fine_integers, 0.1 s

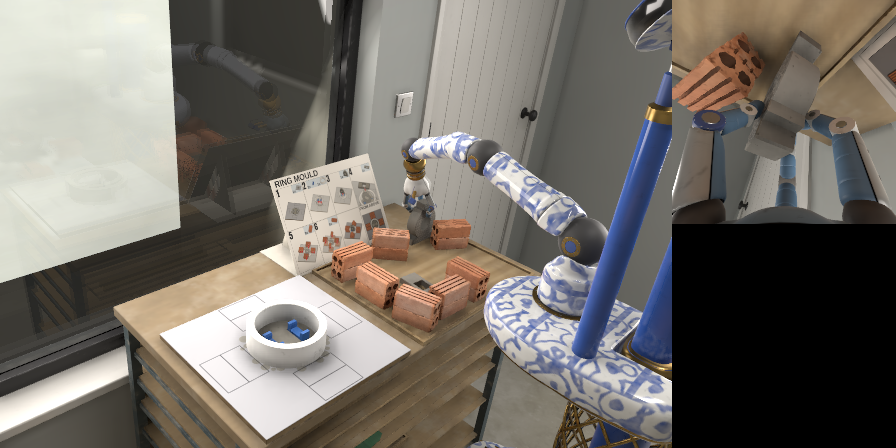R 683 -217 113, 0 -35 -94, 100 -1 0, 27, tips 0 -32 147, 9 13 141, -10 13 142. Base. Camera -385 1295 984, 62 -64 -46, -69 -72 7
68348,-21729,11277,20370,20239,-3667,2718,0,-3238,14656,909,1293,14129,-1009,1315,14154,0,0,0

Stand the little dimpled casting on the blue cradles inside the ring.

68369,-21728,12143,20364,20231,-3646,1234,0,193,12983,259,-1004,13179,-259,-982,13104,-3,3,0
